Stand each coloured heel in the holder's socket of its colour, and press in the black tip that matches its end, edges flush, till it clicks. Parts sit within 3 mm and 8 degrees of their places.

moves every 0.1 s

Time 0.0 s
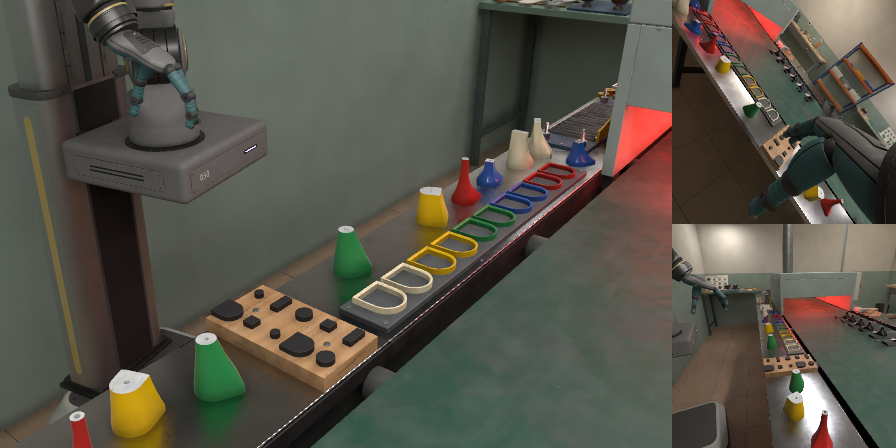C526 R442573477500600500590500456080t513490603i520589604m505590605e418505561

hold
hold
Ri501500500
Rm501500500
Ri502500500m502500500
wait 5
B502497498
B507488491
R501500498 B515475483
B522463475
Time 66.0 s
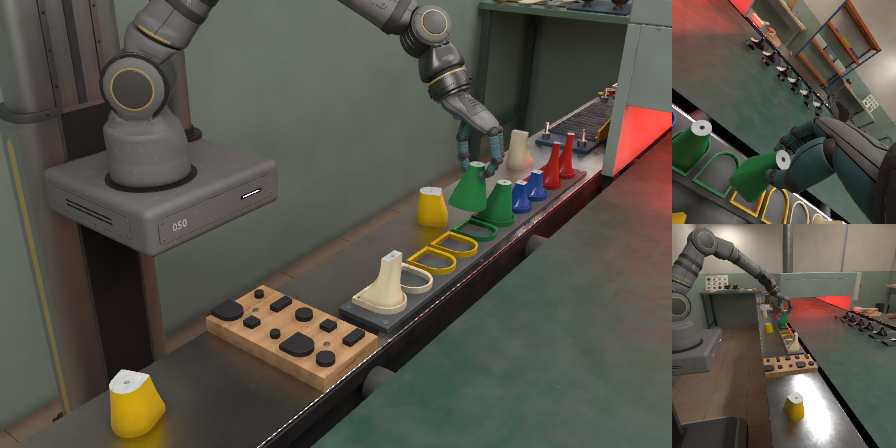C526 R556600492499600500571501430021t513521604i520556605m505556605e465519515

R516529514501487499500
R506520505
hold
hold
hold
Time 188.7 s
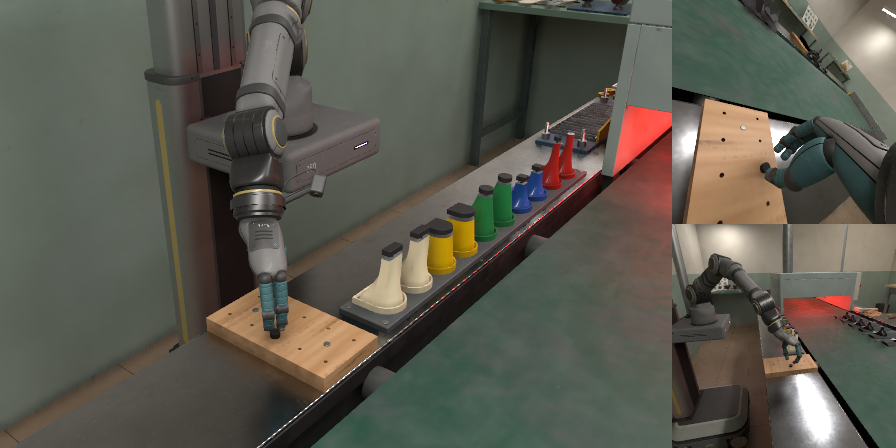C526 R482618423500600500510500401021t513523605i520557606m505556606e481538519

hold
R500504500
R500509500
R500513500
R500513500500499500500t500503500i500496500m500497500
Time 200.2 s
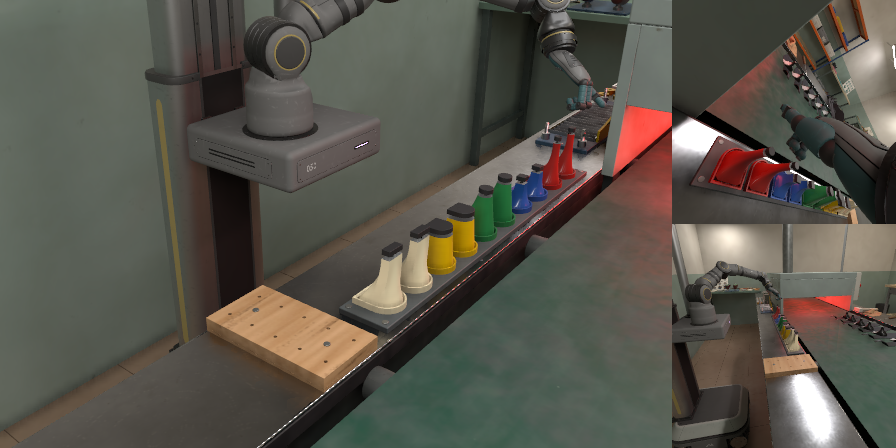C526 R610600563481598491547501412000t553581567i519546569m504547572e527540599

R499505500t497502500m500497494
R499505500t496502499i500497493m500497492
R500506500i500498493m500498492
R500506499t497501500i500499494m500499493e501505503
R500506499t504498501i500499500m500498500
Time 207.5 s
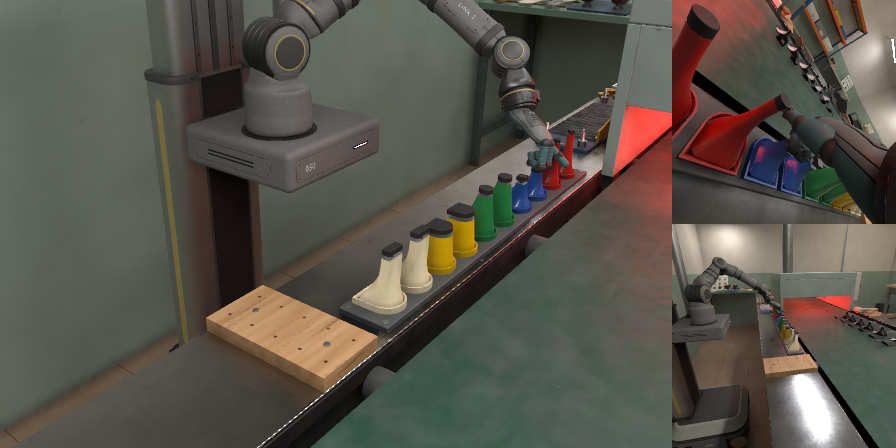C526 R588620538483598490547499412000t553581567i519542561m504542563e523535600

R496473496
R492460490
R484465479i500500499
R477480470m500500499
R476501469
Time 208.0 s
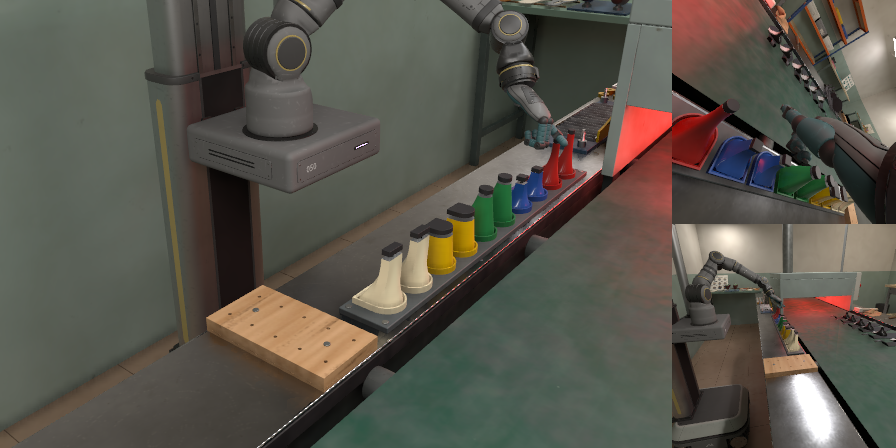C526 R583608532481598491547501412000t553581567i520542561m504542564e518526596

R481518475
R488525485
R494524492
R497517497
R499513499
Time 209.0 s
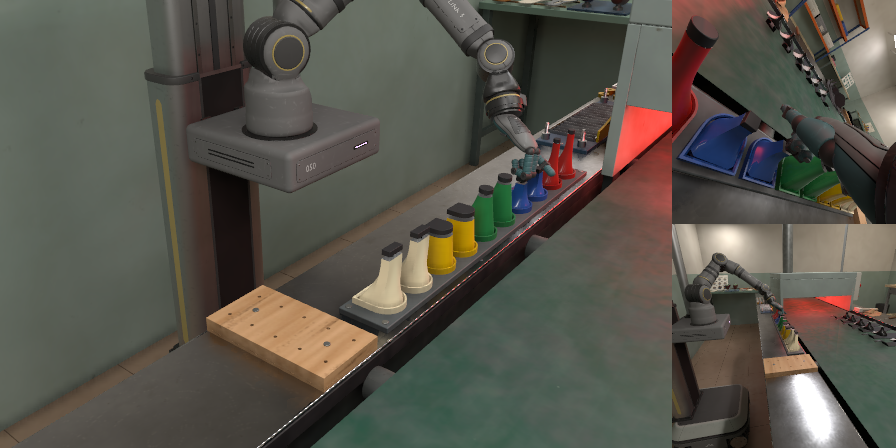C526 R578619526482598491547500412000t553581567i520542561m504542562e522530594

R499515501
R499512501m501500502
hold
Rm501500503
hold
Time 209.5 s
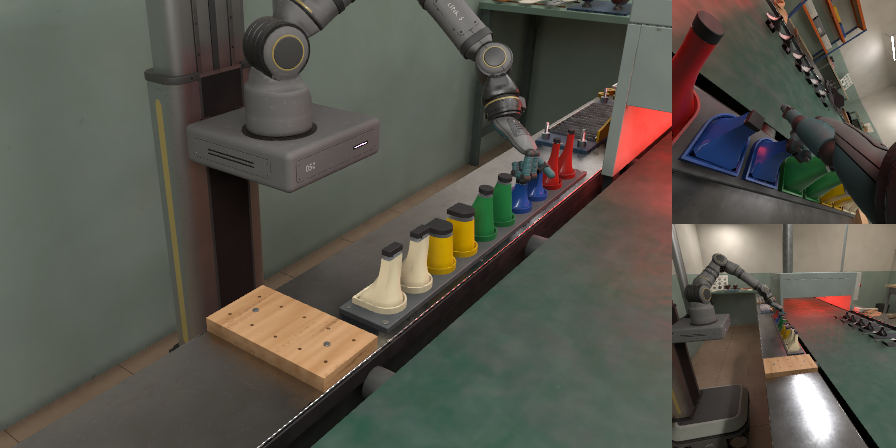C526 R578620526483598490547499412000t553581567i519542561m505542563e522531595

hold
R498498500
R497483499
R492465492
R486454484m499500500
R477467473m499500499
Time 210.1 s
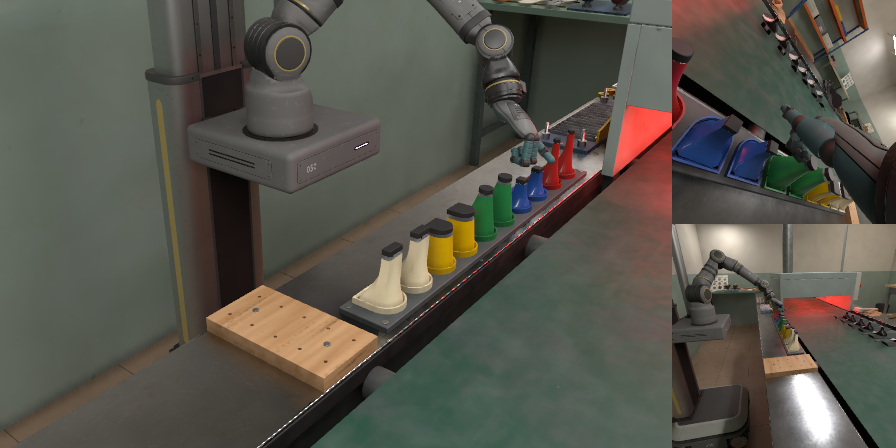C526 R577613525482598491547501412000t553581567i519542562m505542565e517524592

R473488467
R476506471m500500499
R484515480
R492516490
R497513496
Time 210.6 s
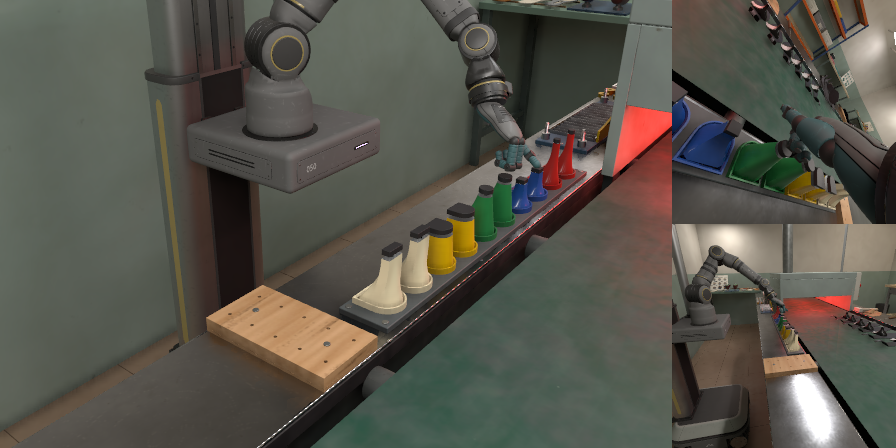C526 R568610513481598491547501412000t553581567i519542562m504542564e516522587

R499511499
R500510500
R500510500
R499511500
R499513501
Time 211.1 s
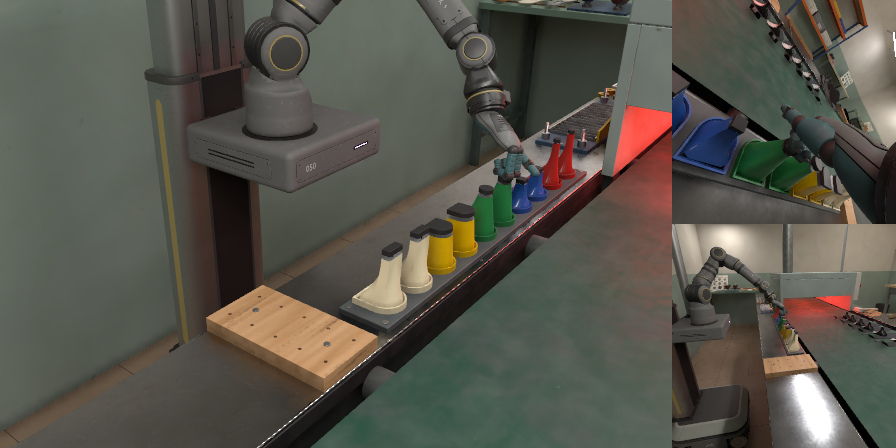C526 R567614513482598491547500412000t553581567i519542561m504542563e518523587

R499513501
hold
R499512501
hold
Rm500500502
Ri501499501
R499510501
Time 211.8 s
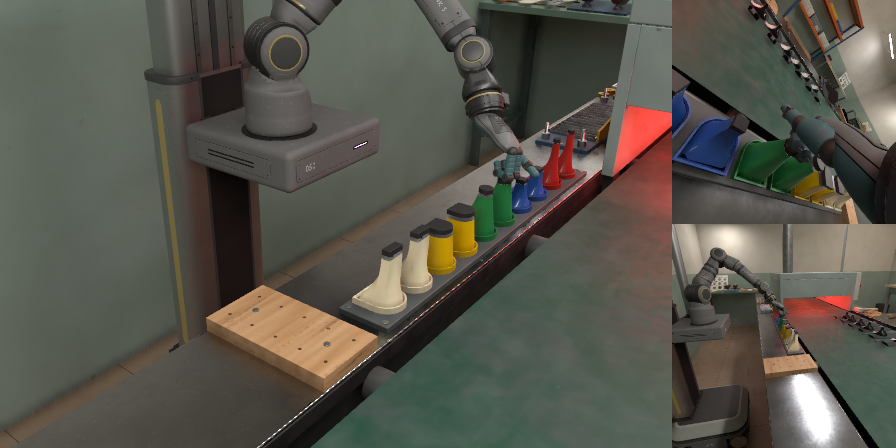C526 R567614513483598490547499412000t553581567i519542560m504542563e518524587

R498501501
R498488500i500500502
R496472496m500500502
R492459490
R483465479i499500499m500500499
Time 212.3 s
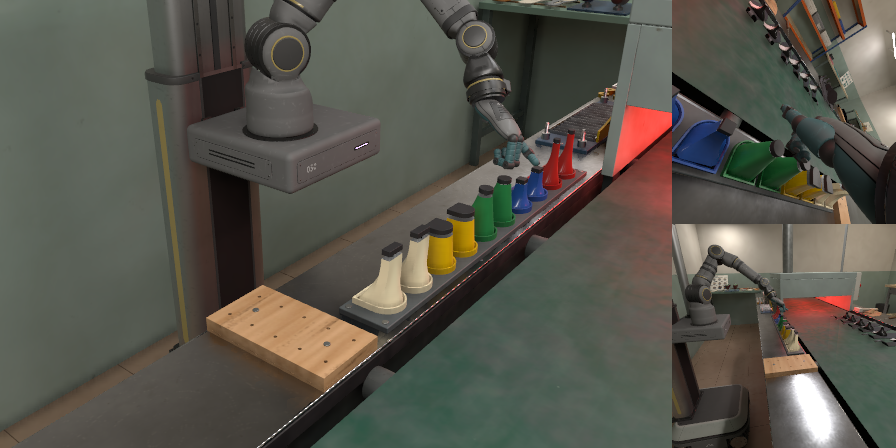C526 R567609512481598491547501412000t553581567i519542562m504542565e513520586

R476481470
R476503469
R481518474
R488525484
R494524492
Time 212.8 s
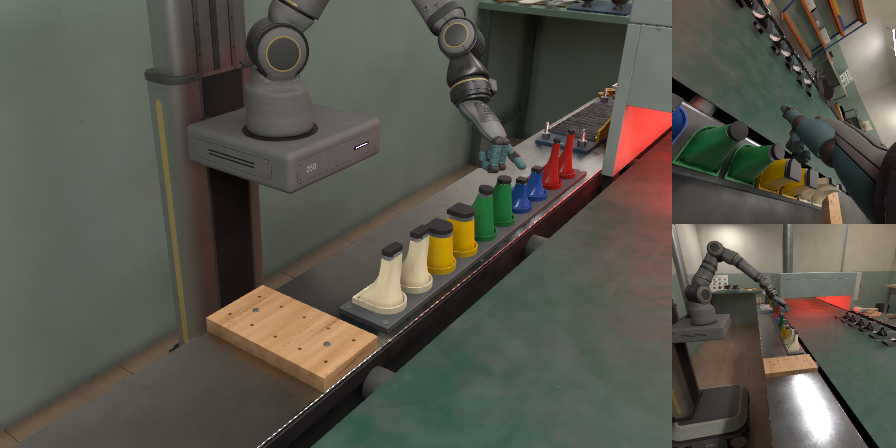C526 R558606501481598491547501412000t553581567i519542561m504542564e512518579

R498518497
R500514499
R500511500
R500510500
R499509500
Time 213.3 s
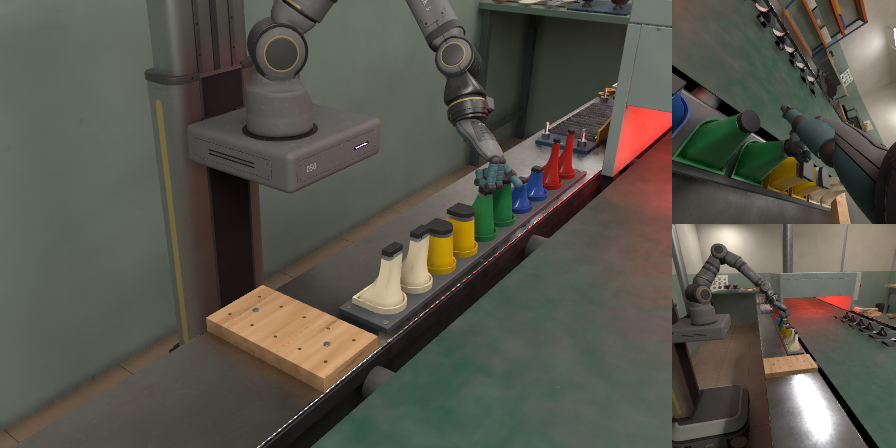C526 R557613500481598491547501412000t553581567i518542561m504542563e515520578

R499512501
R498514501
R498516501m500500502
Ri500500501m500499502
hold
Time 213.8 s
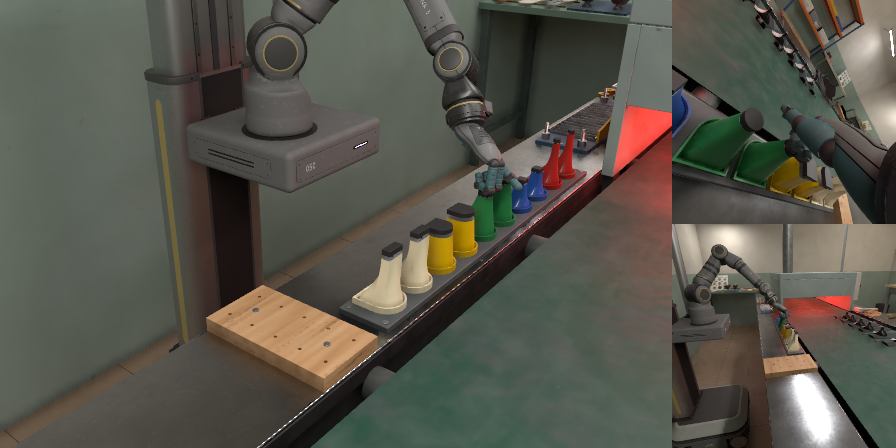C526 R557615500483598490547499412000t553581567i519542560m504542562e517521578

hold
R498498501i501500502m500500503
R498483501
R494462496i500500502
R489449489i499500500m499500500
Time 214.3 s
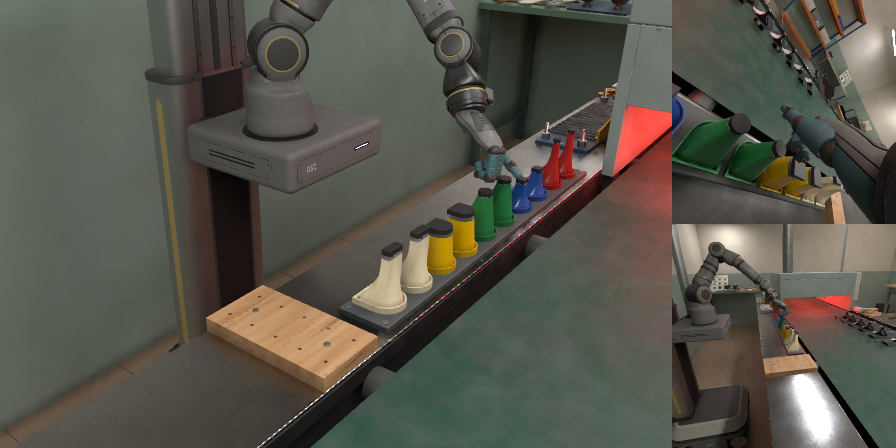C526 R556606499481598491547501412000t553581567i519542562m504542565e513518579

R479463476m500500499
R472489467i500500499
R474518469
R483535480
R491539491
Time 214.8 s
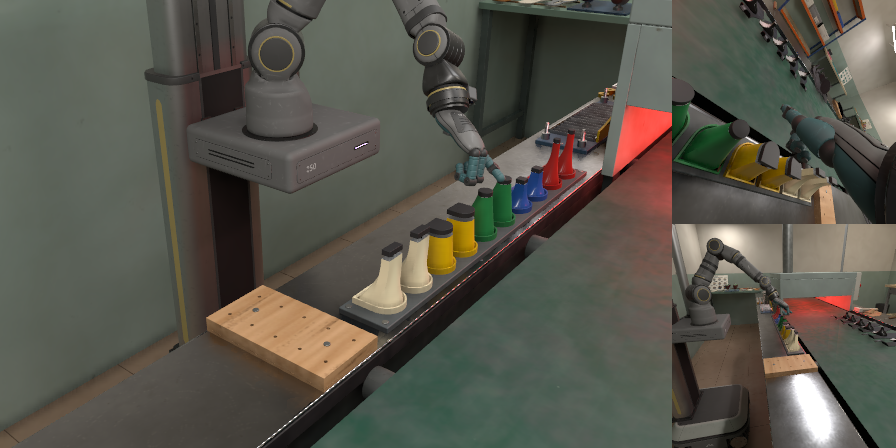C526 R547606489481598491547501412000t553581567i519542561m504542564e508515571

R496533496
R498523499
R500515499
R500511500
R500509500
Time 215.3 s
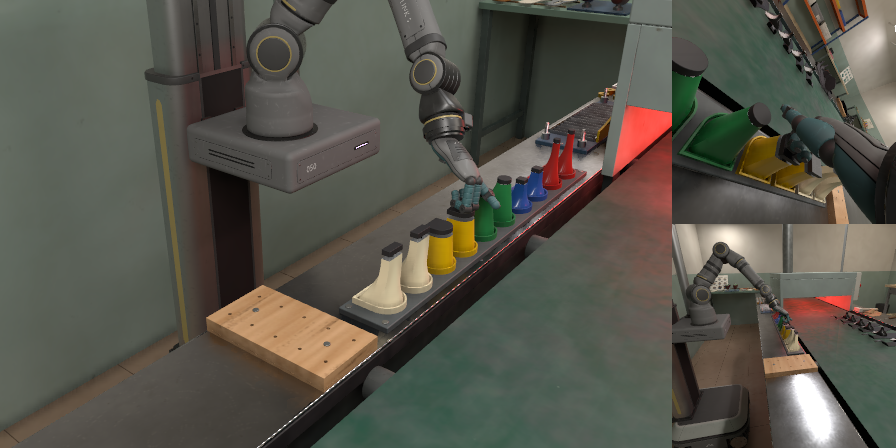C526 R546617488481598491547501412000t553581567i519542561m504542564e514519568

R500510500
R499512501
R499514501
R499516502
hold
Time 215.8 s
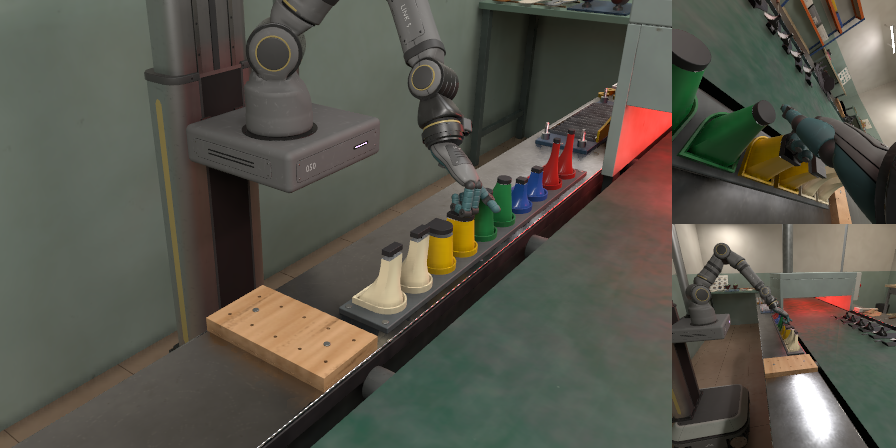C526 R546618487483598490547499412000t553581567i519542560m504542562e515521567

R499512502
Ri500500502
hold
Rm500500503
R499510502
R499501502m499500503
R498488501
R496472497i499500502
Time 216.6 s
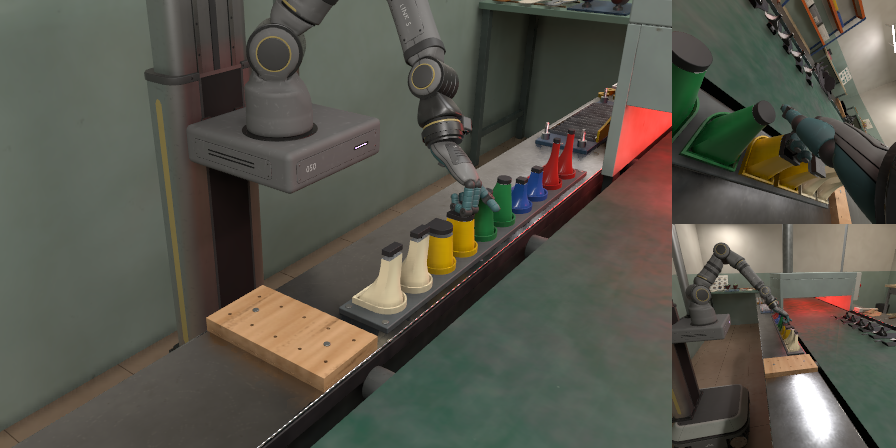C526 R546617488482598491547500412000t553581567i519542562m504542565e514520568

R492460490i499500500
R483465478i500500499m501500499
R477481469
R476503468
R481518474
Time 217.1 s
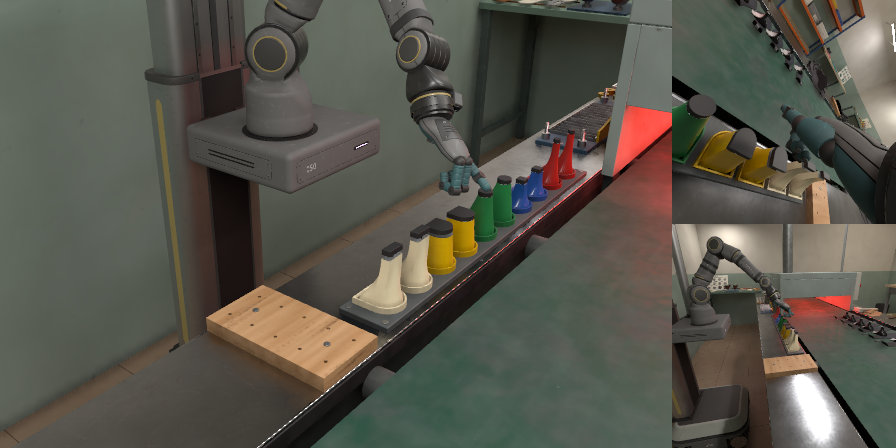C526 R539606479481598491547501412000t553581567i519542561m504542564e505515563

R488525485
R494524493
R498518498
R499513499
R499510499
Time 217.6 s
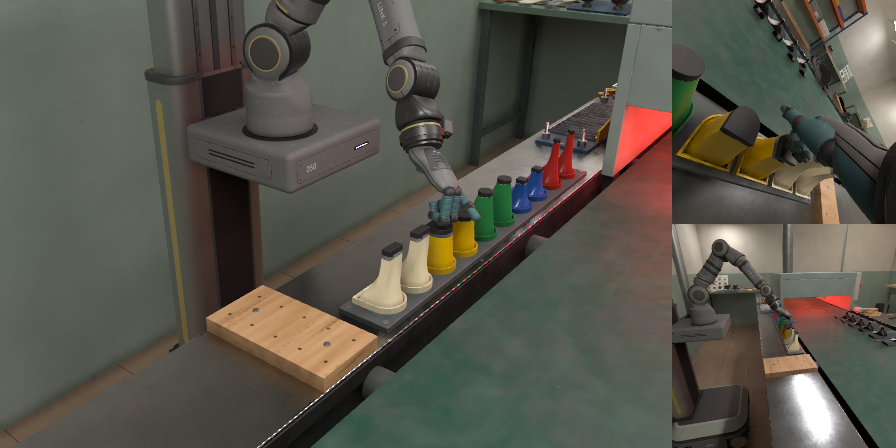C526 R536615475481598491547501412000t553581567i519542561m505542564e508518556

R500510500
R500510501
R500512501
R499514501
R499515502
